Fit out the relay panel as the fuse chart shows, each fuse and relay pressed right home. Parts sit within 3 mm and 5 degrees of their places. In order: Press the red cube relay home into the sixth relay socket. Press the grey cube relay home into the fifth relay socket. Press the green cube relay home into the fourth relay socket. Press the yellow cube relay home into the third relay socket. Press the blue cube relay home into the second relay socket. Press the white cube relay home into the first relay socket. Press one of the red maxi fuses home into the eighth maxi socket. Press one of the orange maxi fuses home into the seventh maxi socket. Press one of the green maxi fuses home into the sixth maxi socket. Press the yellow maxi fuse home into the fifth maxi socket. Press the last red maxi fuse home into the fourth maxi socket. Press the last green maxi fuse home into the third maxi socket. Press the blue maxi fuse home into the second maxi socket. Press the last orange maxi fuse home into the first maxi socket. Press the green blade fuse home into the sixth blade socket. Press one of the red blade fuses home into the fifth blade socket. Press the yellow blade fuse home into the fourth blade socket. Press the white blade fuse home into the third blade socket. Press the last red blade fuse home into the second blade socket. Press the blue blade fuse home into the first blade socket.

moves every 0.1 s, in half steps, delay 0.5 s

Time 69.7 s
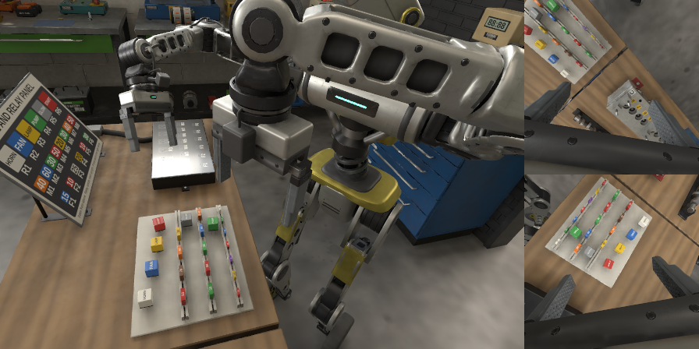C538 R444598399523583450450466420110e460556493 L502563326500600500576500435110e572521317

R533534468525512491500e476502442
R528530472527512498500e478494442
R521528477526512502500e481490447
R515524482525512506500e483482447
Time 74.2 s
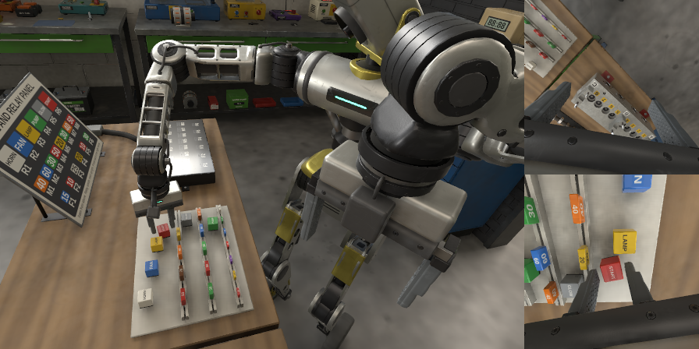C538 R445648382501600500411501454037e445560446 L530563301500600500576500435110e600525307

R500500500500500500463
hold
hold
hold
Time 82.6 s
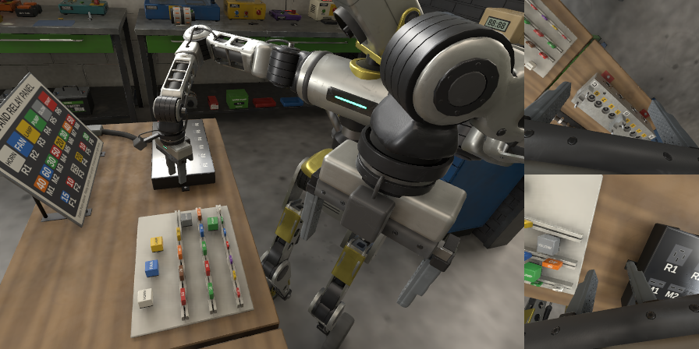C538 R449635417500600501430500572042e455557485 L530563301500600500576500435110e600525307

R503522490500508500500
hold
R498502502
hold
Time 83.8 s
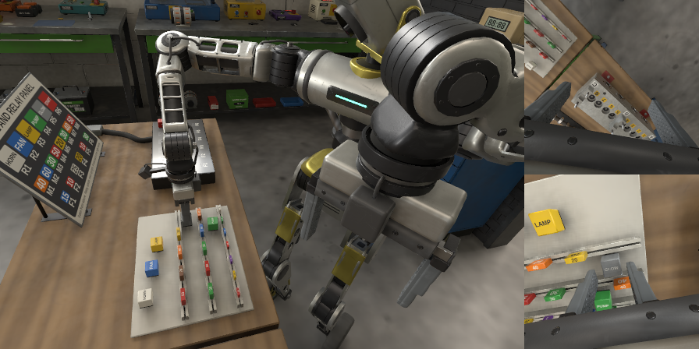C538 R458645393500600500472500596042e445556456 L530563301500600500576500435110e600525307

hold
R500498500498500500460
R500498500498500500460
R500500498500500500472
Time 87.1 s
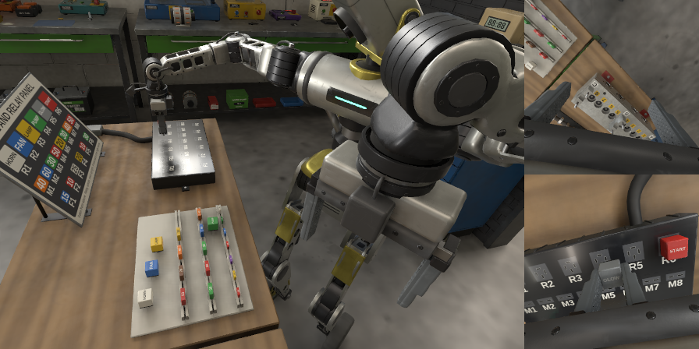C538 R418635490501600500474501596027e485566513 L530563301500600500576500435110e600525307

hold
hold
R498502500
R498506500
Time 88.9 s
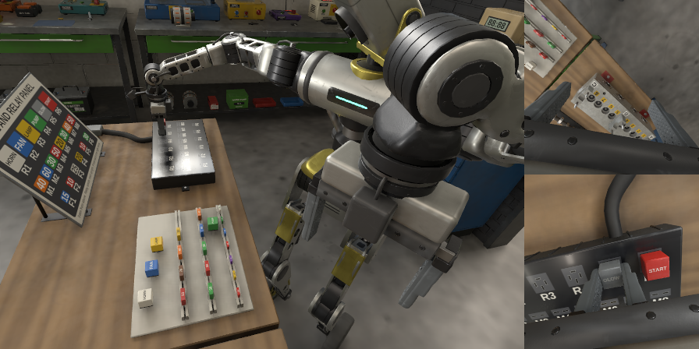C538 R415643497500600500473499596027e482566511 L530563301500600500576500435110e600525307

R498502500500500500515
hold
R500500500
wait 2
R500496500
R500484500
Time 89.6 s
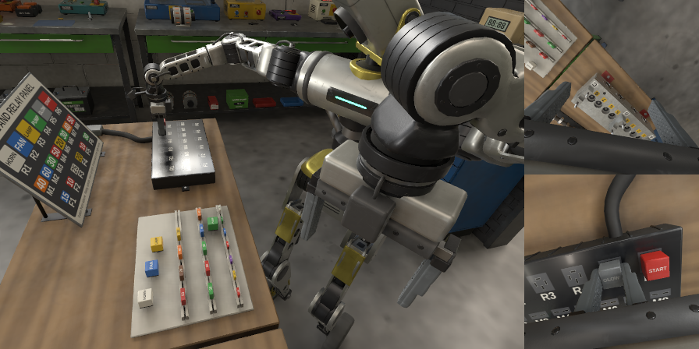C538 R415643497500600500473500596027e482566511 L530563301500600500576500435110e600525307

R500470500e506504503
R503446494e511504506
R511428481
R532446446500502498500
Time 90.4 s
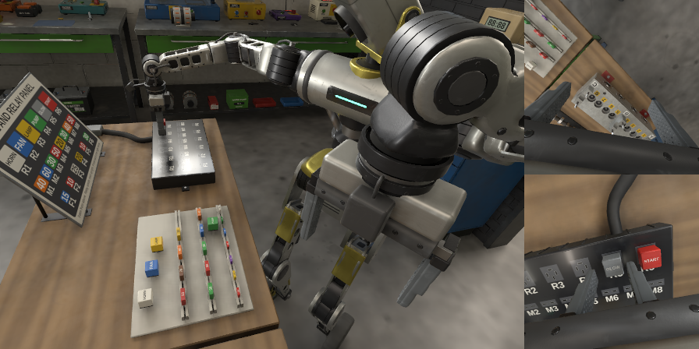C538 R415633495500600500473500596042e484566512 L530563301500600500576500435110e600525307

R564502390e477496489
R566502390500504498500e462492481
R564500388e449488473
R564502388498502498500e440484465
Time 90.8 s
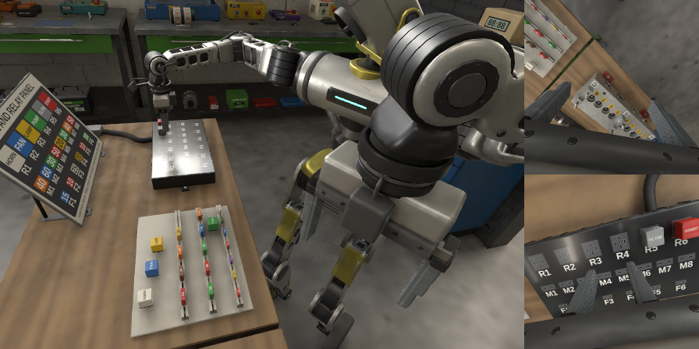C538 R426627476500600501474499597042e487566514 L530563301500600500576500435110e600525307

R564502390498502500500e430482450
R566502390498504500500e422478434
R564500390498504498500
R564500392
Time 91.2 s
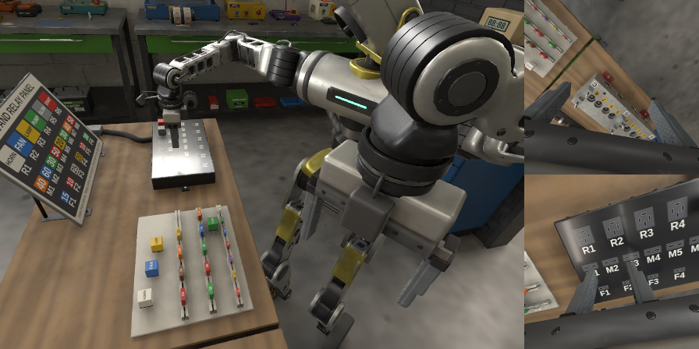C538 R440627452500600501477499597042e483565512 L530563301500600500576500435110e600525307

R566502392498502498500
R564506392498504500500
R561516396e447478361
R551534412500502500500
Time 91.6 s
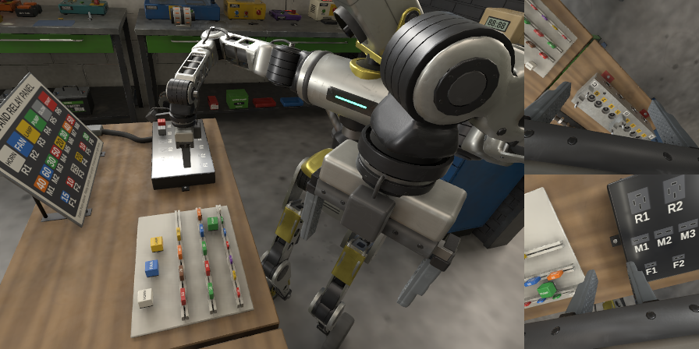C538 R455627428499600500480500598042e467561501 L530563301500600500576500435110e600525307

R538550433500504500500
R524556457498504498500
R513552478
R505538491
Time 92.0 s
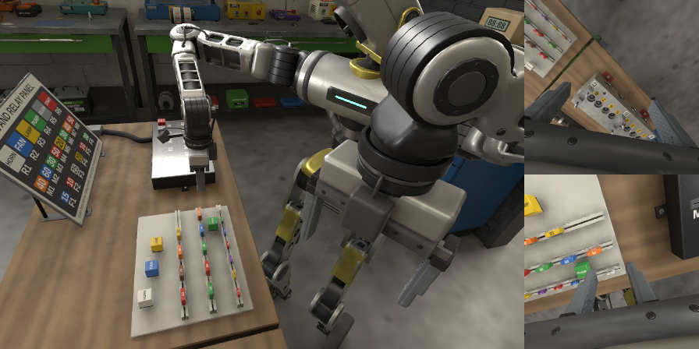C538 R467628407500600500481500598042e450554475 L530563301500600500576500435110e600525307

R501524496
hold
hold
R500500500
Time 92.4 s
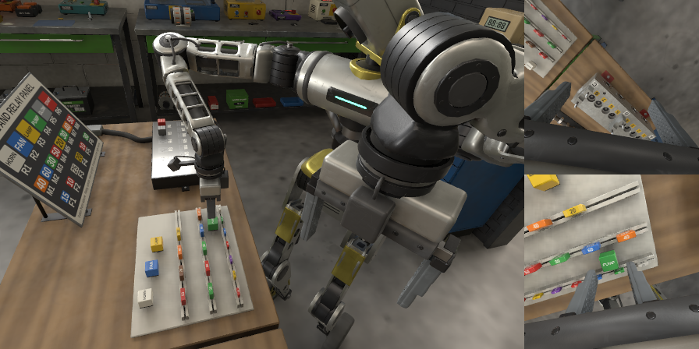C538 R476639392500600501484499599042e445556451 L530563301500600500576500435110e600525307

hold
R500504500
R500514502500492500500
R500524502500484502500
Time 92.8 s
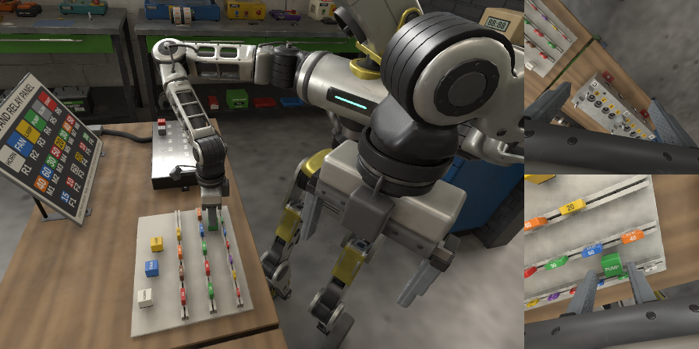C538 R477643391501600500484500599042e445559448 L530563301500600500576500435110e600525307

R500528500500488502500
R500528500e500504488
R500520500e501506490
R500510500e501504496
hold
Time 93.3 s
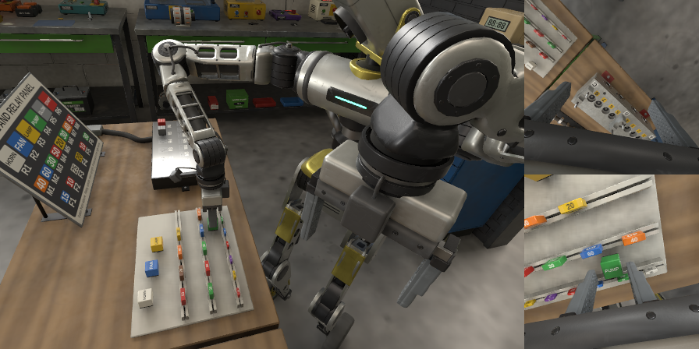C538 R477646391500600500480500598042e445559448 L530563301500600500576500435110e600525307

hold
hold
R500500500500500500460
R500500500500500500460
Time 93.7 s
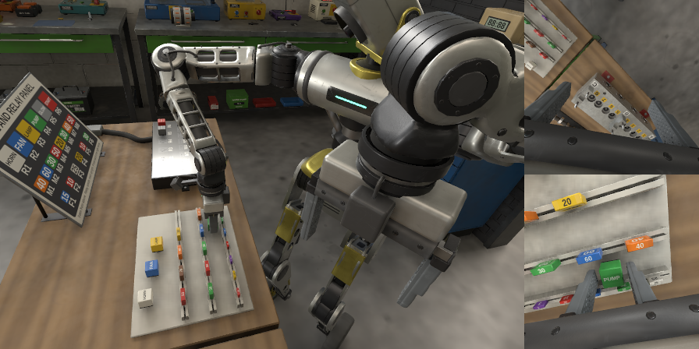C538 R477651391500600500476500597042e445561446 L530563301500600500576500435110e600525307

R500500500500500500463
hold
hold
hold
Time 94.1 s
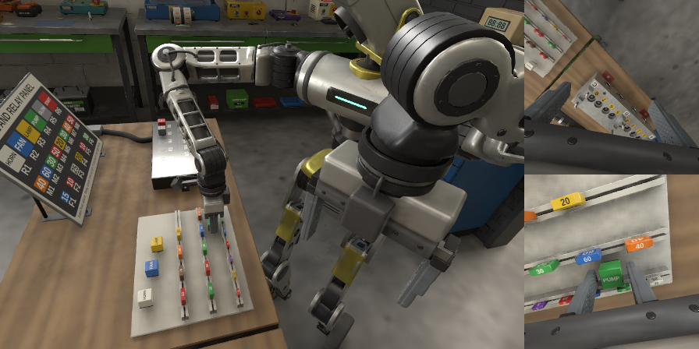C538 R477651391500600500476500597042e445561446 L530563301500600500576500435110e600525307

R500486500
R498466502
R492442515
R479428533
R458442565
R442466593
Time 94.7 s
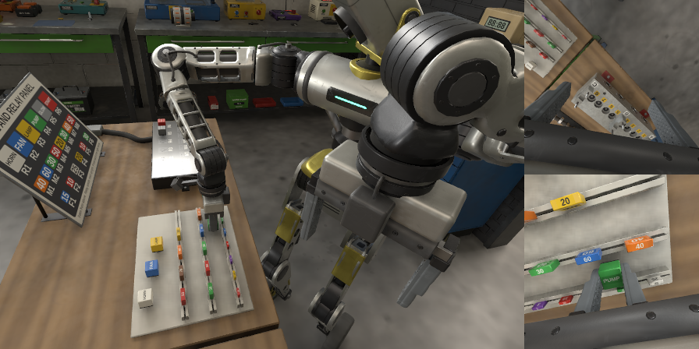C538 R477651391500600500476500597027e445561446 L530563301500600500576500435110e600525307

R434484608500498498500
R432496610
R430500609
R430500609
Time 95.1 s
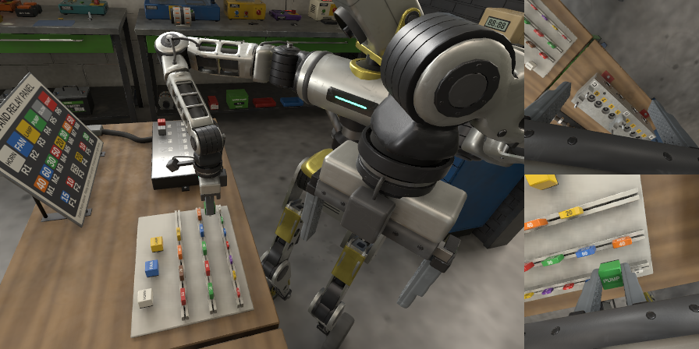C538 R473638396499600499476500597027e445556454 L530563301500600500576500435110e600525307

R432502611e581522584
R432502611502498500500e575522567
R430502609e564518549
R430500609e553516536
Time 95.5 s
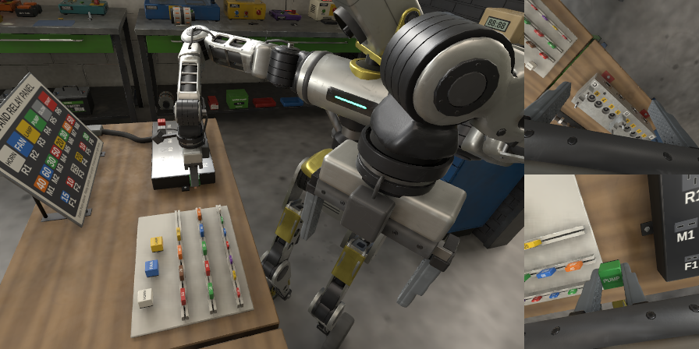C538 R459634420501600499475501597027e455557486 L530563301500600500576500435110e600525307

R432500611e543510526
R432500608502498502500e528504516
R438504598e515502508
R443504585e506502503
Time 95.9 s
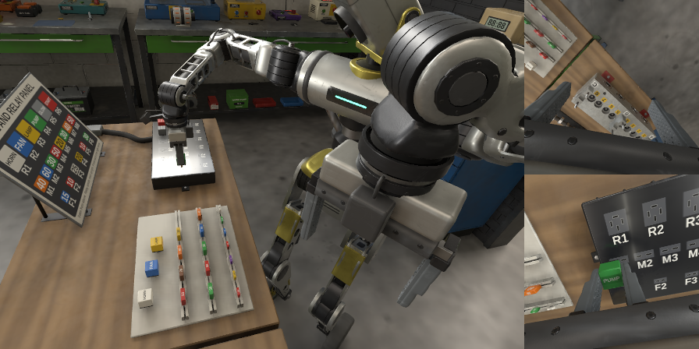C538 R445634441501600499475501597027e473562506 L530563301500600500576500435110e600525307

R454508568
R466512552
R479514531
R490514513
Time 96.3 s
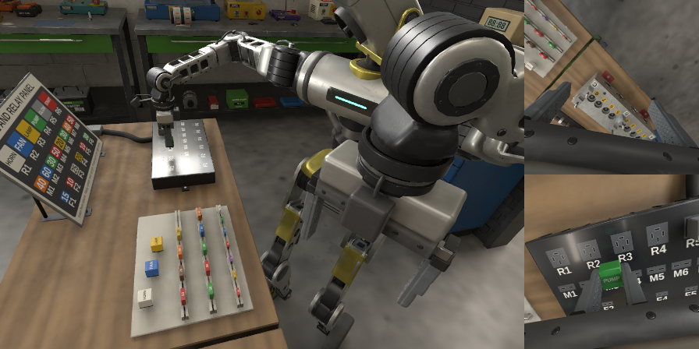C538 R428635468501600499474501597027e483565512 L530563301500600500576500435110e600525307

R495510503
hold
hold
hold
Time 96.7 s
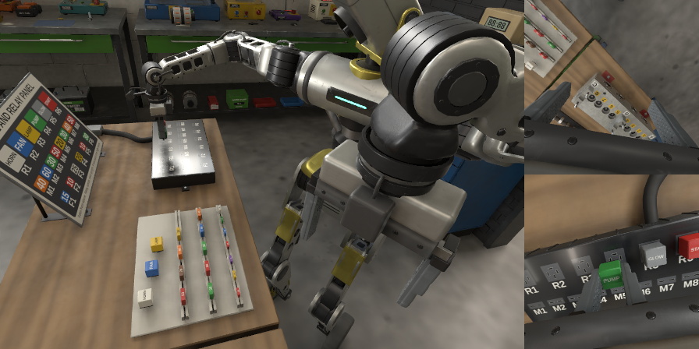C538 R419637482500600500474500596027e483565512 L530563301500600500576500435110e600525307

R500504498
R498508498500498500500
R498510498
R500512500
R502514502
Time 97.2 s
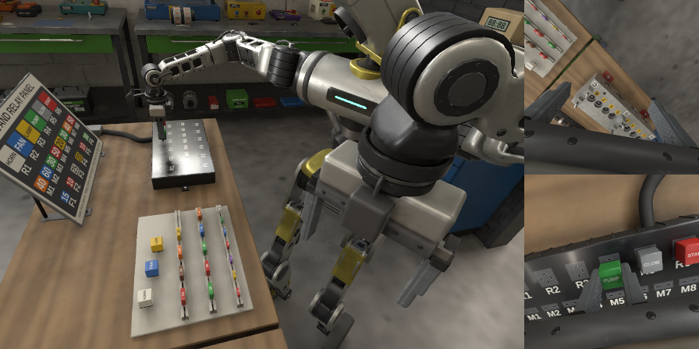C538 R419639483500600500474500596027e482564512 L530563301500600500576500435110e600525307

R502518500
R502522500
R502524500
hold
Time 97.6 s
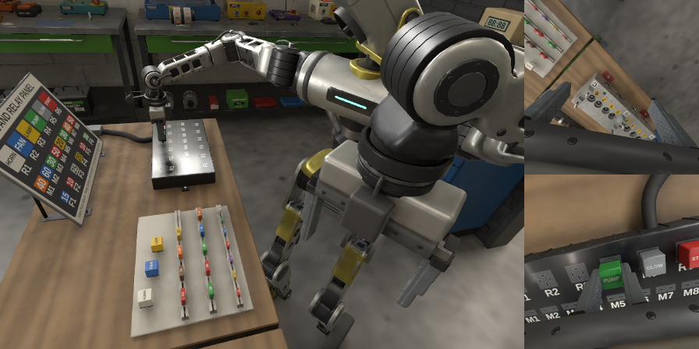C538 R418640483500600500473500596027e482564511 L530563301500600500576500435110e600525307

hold
R502508500e502508500
R502504500
R502502500
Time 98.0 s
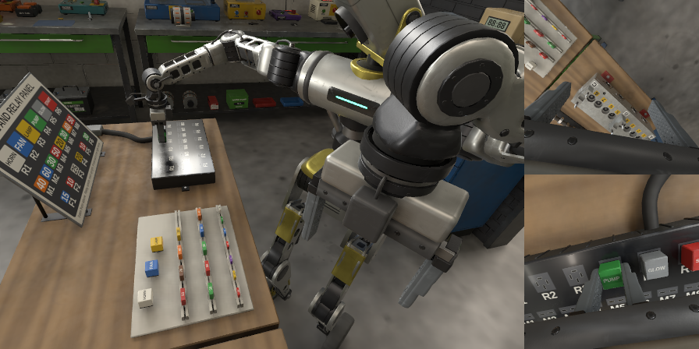C538 R418642483499600500473499596027e481564511 L530563301500600500576500435110e600525307

hold
hold
R500502500500500498515
R500500500
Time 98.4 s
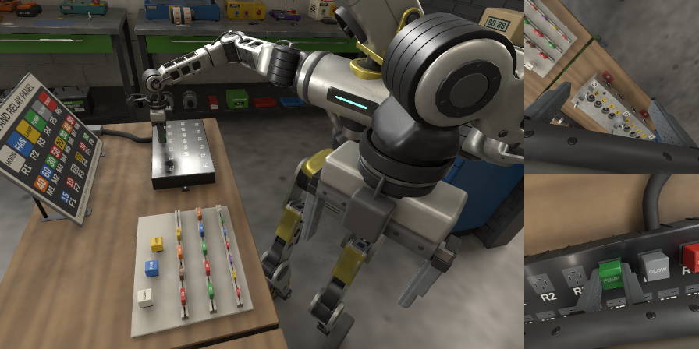C538 R418643483499600500473500596027e481565511 L530563301500600500576500435110e600525307

hold
hold
R500498500
R500496500
R500484500
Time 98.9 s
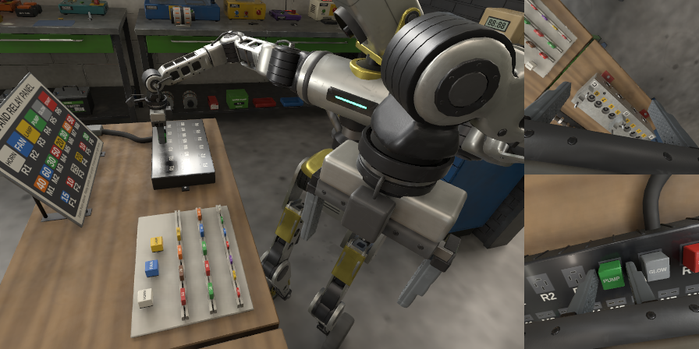C538 R418643483500600500473500596042e481565511 L530563301500600500576500435110e600525307

R500468498
R503444490
R508428475500498500500e509500505
R516446434500480500500e491500495
R523476392500464500500e468494481
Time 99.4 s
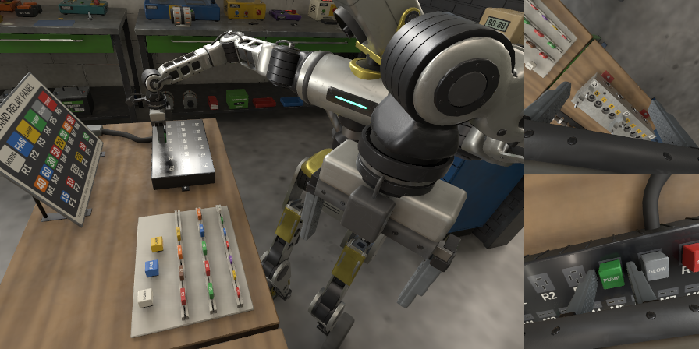C538 R418642483500600500473500596042e481565511 L530563301500600500576500435110e600525307

R526492374500456500500e454488471
R528498373500454500500e447484464
R530500373500454498500e440482455
R528500373498454498500e435484442
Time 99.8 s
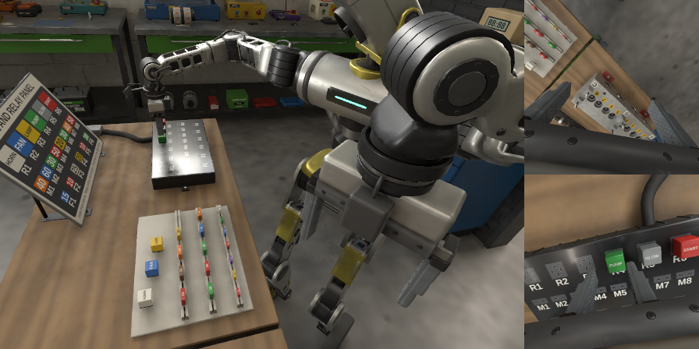C538 R419631480500600500472500596042e483564512 L530563301500600500576500435110e600525307

R528500373498454500500
R528500375498456500500
R528500375498456500500
R528498375500454500500
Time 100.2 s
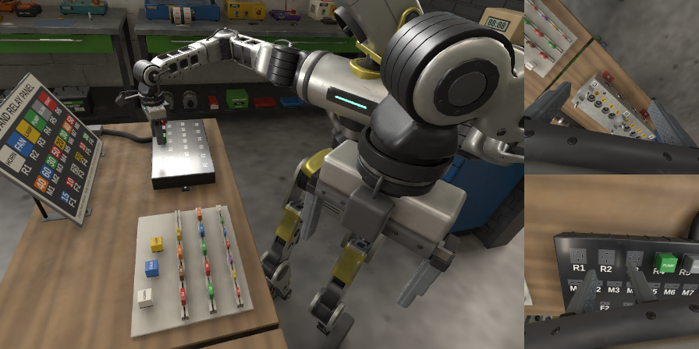C538 R424627458499600500448499585042e474562506 L530563301500600500576500435110e600525307

R528498373500454500500
R528500375498456500500e460480385
R528506375498456500500
R525512378498454500500
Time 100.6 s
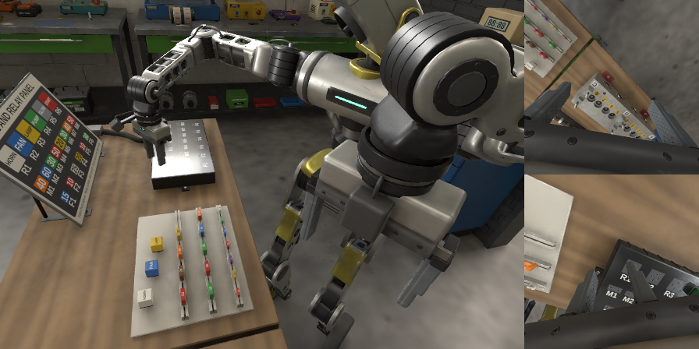C538 R431627426500600500419500558042e459558491 L530563301500600500576500435110e600525307

R523530396498454500500
R520548418500456500500
R512556447500456502500
R504554472498458502500
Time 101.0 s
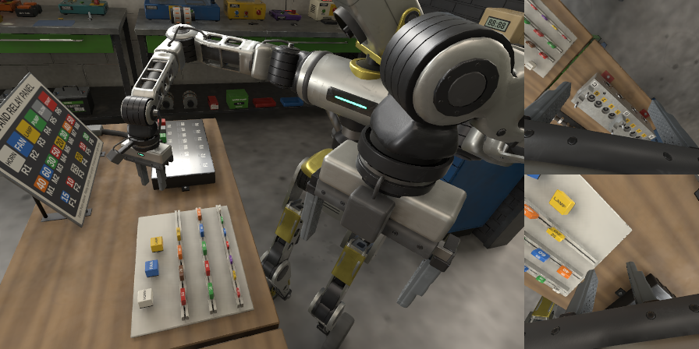C538 R438627398500600500404500526042e447553467 L530563301500600500576500435110e600525307

R501542492498474500500
R500526498
R498512500
hold
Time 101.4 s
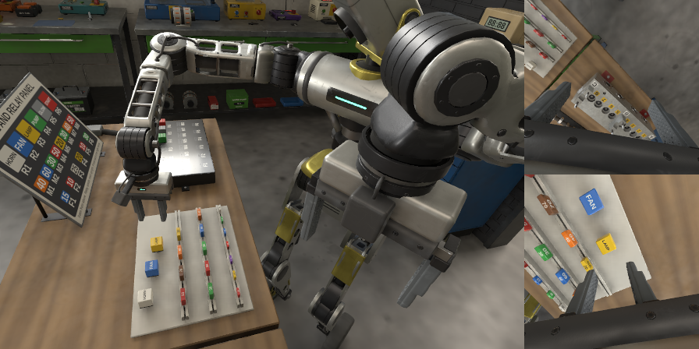C538 R443634375501600501400501492042e445555442 L530563301500600500576500435110e600525307

hold
hold
R502512500
R502526500
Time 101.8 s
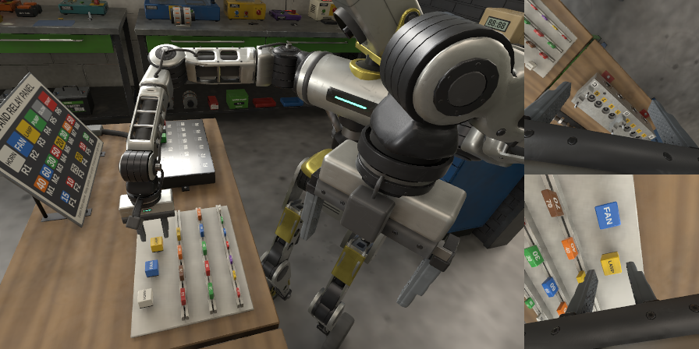C538 R444643371500600500404500472042e445559437 L530563301500600500576500435110e600525307

R500530500500502500500
R500528500
R500520500
R500510500
